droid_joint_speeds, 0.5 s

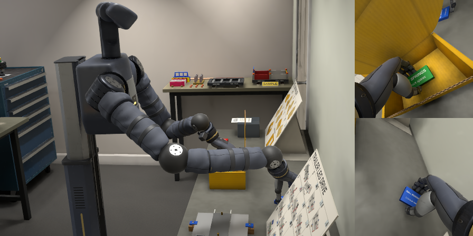R joints 51 31 -50 58 75 -55 -37, 668 -224 15, 0 0 -100, 69 72 0, 55, tips 15 11 125, 21 83 126, 4 81 125, -12 82 122, -27 82 109. L joints 24 14 -51 110 0 -90 50, 473 23 29, 0 0 -100, -100 6 0, 39, tips 15 -18 124, 21 -72 125, 4 -72 125, -13 -72 121, -27 -69 109. Torso joints 713. Base. Camera 447 -1646 736, -9 96 -28, 100 8 -6

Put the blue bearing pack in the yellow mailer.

[0.00, -0.01, 0.00, -0.02, 0.00, 0.00, -0.01, 0.58, -0.001, 0.007, 0.000, 0.000, -0.014, 0.000, 0.000, -0.012, 0.000, 0.000, -0.015, 0.000, 0.000, -0.018, 0.000, -0.02, 0.00, -0.01, -0.04, -0.02, 0.05, 0.01, 0.58, -0.001, 0.030, 0.005, 0.000, -0.017, 0.003, 0.000, -0.011, 0.002, 0.000, -0.007, 0.000, 0.000, -0.003, 0.000, 0.000, 0.000, 0.000, 0.000]
